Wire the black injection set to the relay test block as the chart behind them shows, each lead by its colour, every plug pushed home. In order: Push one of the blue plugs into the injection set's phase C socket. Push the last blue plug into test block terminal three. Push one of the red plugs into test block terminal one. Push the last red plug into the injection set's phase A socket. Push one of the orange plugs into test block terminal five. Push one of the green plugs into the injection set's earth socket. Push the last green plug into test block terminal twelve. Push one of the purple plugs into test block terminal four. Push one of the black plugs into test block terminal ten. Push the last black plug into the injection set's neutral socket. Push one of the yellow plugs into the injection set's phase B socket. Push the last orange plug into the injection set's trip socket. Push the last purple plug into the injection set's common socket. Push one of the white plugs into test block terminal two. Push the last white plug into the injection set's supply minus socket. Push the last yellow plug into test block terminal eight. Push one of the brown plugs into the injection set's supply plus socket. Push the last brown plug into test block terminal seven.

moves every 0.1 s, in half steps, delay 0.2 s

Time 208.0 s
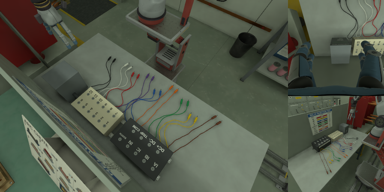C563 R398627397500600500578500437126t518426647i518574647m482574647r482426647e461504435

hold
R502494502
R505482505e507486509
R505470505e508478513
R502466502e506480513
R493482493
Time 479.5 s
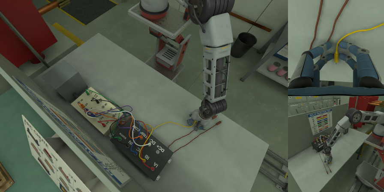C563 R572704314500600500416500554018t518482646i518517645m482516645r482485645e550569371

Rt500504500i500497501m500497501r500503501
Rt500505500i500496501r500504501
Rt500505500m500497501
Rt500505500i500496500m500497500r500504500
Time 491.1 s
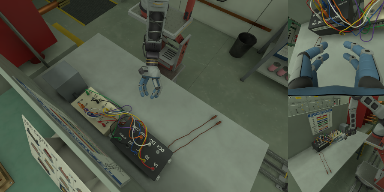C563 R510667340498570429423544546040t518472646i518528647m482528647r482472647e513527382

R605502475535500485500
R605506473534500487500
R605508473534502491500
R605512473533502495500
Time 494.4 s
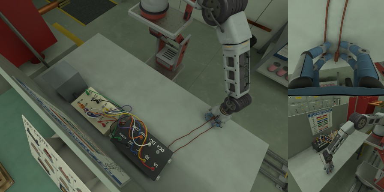C563 R598704319500600500435500576016t518482645i518514645m482515645r482485645e565574377

R497518504t500494503i500510503m500508503r500492503
Rt500493503i500509503m500509503r500491503
Rt500492504i500510504m500510504r500490504
Rt500491504i500511504m500511504r500490504
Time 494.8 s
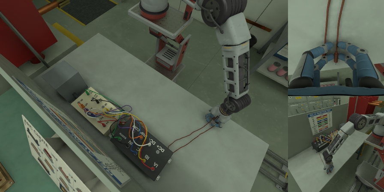C563 R599704319500600500435501576011t518486644i518513644m482513644r482486644e565575377

Rt501491504i500512504m500511504r500490504
Rt501491503i500512503m500512503r500490503
R497522506t500495503i500507503m500507503r500494503
Rt500503501i500499501m500499501r500502501
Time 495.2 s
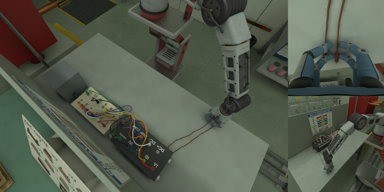C563 R599704318500600499435501576017t518483646i518517646m482516645r482483646e565575377

Rt500504500i500497501m500497501r500504501
Rt500506500i500496501r500505500
Rt500506499i500495500m500496500r500505500
Rt500505500i500495500m500496500r500505500
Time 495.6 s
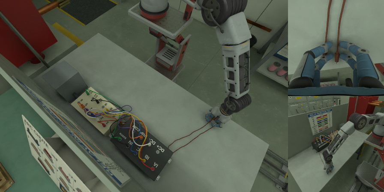C563 R599704318500600499435501576014t519486647i518516646m482516646r482484647e565575377

Rt500505500m500496500r500505500
Ri500496500
Rt500504500i500496500m500501500r500499500
Rt500505500
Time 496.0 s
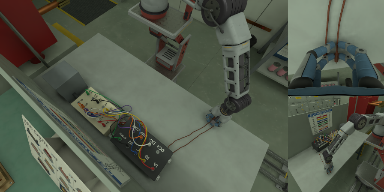C563 R599704318500600499435501576005t519491646i518512646m482515646r482488646e565575377

Ri500496500
Rm500502501
Rt500505500i500496500
Ri500495500
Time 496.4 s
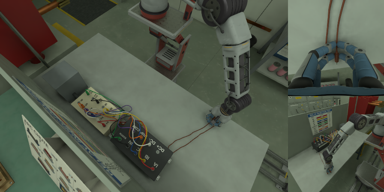C563 R599704318500600499435501576000t519494647i518510646m482516646r482488646e565575378

Rt500506500
hold
Ri500493499
Rt500513493i500483492m500485494r500514494
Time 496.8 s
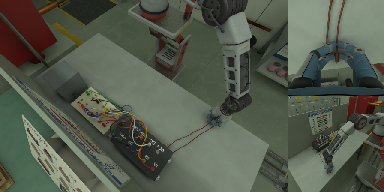C563 R599703318500600498435501576000t519495648i518511647m482517647r482488646e566574378

Rt500526484i500465478m500466482r500532482
Rt500535473i500453462m500455468r500543467
Ri500454462m500456467r500542467
R495514507i500455464m500456468
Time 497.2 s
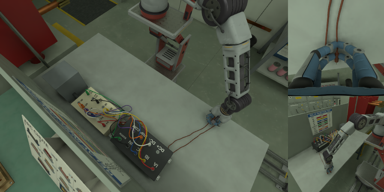C563 R599704318500600499435501576000t519499646i518507646m482513645r482492644e566575378

R493500507r500540469
R489480504t500533475i500456464m500457469r500540470
R488454500500502500500t500530479i500459470m500461474r500536475
R477428495498502498500
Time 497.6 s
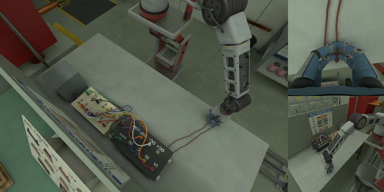C563 R598702319500600500435500576000t519498646i518508646m482510644r482493644e565572378

R461406490494500497500t500531477i500458468m500462473r500537473
R446402484487496494500t500532477i500457467r500537472
R436408483477490491500t500533476i500456466m500461472r500538471
R426418479471486492500t500533475i500456465m500460471r500539470
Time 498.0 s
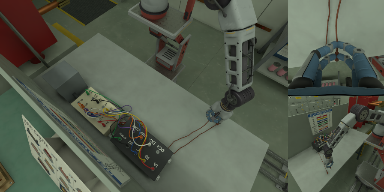C563 R592687317502600496435504576000t519498646i518508646m482510645r482493644e561560379

R423424477467484493500t500534474i500455463m500459469r500540468
R425434475466484495500
R425444473464484497500
R427454473464484501500
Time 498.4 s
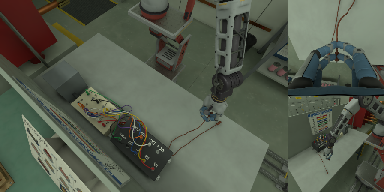C563 R575669311510596473428526564000t519498646i518508646m482511645r482494644e547535384

R429458473464484501500
R435464472463486503500
R434468470463486507500
R434474468464488511500
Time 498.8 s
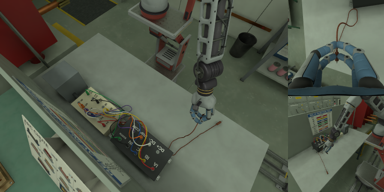C563 R562659305515585450422541547000t519498646i518508646m482511645r482494644e538527386

R438476469464490511500
R442482471464492513500
R446486472463492517500
R455490473469498522500
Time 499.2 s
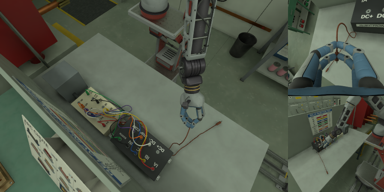C563 R548654298514571431415544529000t519498646i518507646m482511645r482493644e531526385

R463492476472504526500
R467496479474508528500
R467498479474510528500
R467498477474514528500
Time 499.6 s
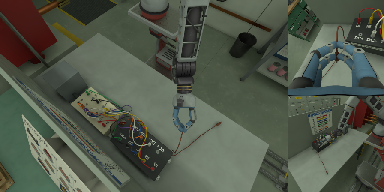C563 R540652292502556417408534521000t519498646i518508646m482511645r482493644e531530382

R467500475476516529500
R467502475476518529500
R469502475476518527500
R470506473478520527500
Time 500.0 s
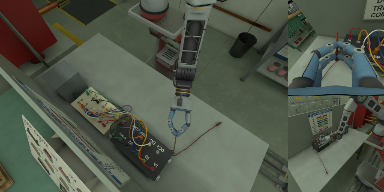C563 R532651287484539409405519525000t519498646i518508646m482511645r482494644e535538378

R468510471478524525500
R470512469478526523500
R470514469480528523500
R472520470483530522500
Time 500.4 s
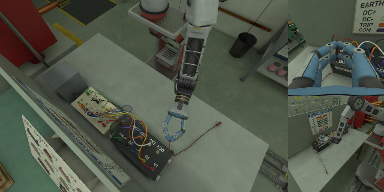C563 R525652281464520409408507538000t519498646i518508646m482511645r482494644e539551373

R472526470483530520500
R477530474486528514500
R483530479490524511500
R490528486493516505500
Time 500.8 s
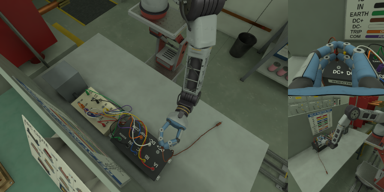C563 R519656275444504417417500556000t519499646i518508646m482511645r482493644e542570368

R493526491498508502500
R497520493
R499512496
R498506498t499532475i500456464
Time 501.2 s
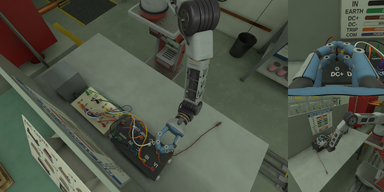C563 R517662273437500422422500563000t519499646i518508646m482511645r482493644e543579367

Rt499528479i500460470m500463475r500536474
R500502500t500522484i500468478m500470482r500529481
Rt500515489i500476485m500478488r500521488
Rt500509494i500486492m500487494r500512494
Rt500502498i500496498m500497499r500502499
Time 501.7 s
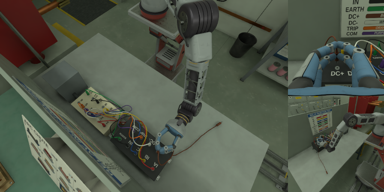C563 R517662272438501422422500562000t518499646i518508646m482510645r482493644e543580367

Rt500498499i500500501m500504502r500496502
Rt500512493i500483491m500488494r500512494
Rt500526483i500466476m500470481r500529480
Rt500495502i500504502m500505503r500495503
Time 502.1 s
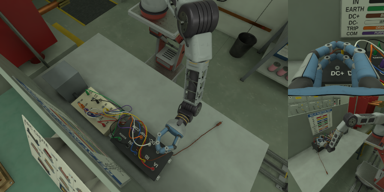C563 R517662272438501422422500562000t519495645i518508646m482509644r482494644e543580367

Rt500497502i500501502m500503503r500497504
Rm500501503
Ri500498501m500498501r500502501
Ri500497500m500496500
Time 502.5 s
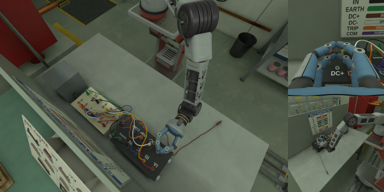C563 R517662272438501422422500562000t519494646i518509646m482509646r482494645e543580367

Rm500495500
R500500502t500509495i500487493m500486493r500514493
R506500511t500504497i500493495m500492495r500509495
R517500523t500490500i500508499m500507499r500493499
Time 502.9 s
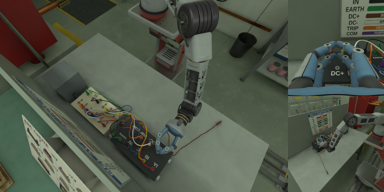C563 R517662272438501422422500562000t519493647i518507647m482507647r482494647e543580367

R533500539t500478501i500521501m500519501r500479501
R541500552t500478501i500522502m500520501r500477501
R546502561t500487500
R543506563
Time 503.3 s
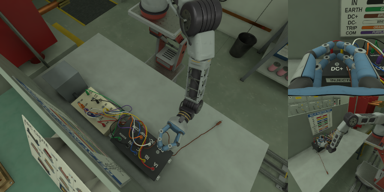C563 R520663277438501422422500562013t519484646i518513646m482513646r482489646e546578368

R538510556i500502500
R528512545
R518512531t500501500
R511512520r500501500
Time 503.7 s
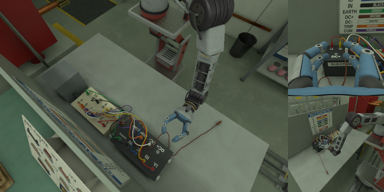C563 R530664291438501422422500562041t519471646i518528647m482528647r482472647e556575372

R506510511
R503508505
hold
R500502500
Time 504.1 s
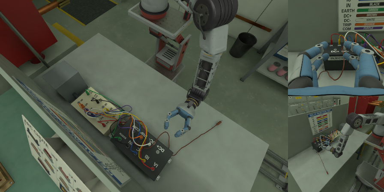C563 R532666295438501422422500562040t519472646i518528647m482528647r482472647e558577373

hold
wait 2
R497504504505500497500
R495506509512500490500
R492512515521500483500
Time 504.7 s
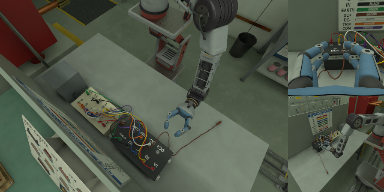C563 R532667295438501422422500562040t519472646i518528647m482528647r482472647e558576373

R489516519528500478500
R486522516530500476500
R484522512530498476500
R485522508530498476500
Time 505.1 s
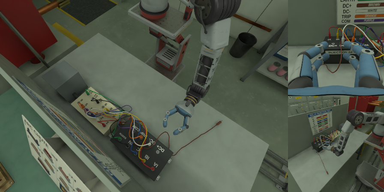C563 R530670298439521423422500562040t519472646i518528647m482528647r482472647e555566374

R487518504530498476500
R490514499525500479500
R492510499521500483500
R494506497516500488500
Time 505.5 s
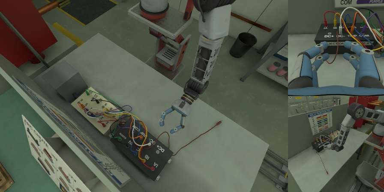C563 R527675300444543429421500561040t519472646i518528647m482528647r482472647e551559374

R494502497511500492500
R498502498507500495500
hold
R500500498
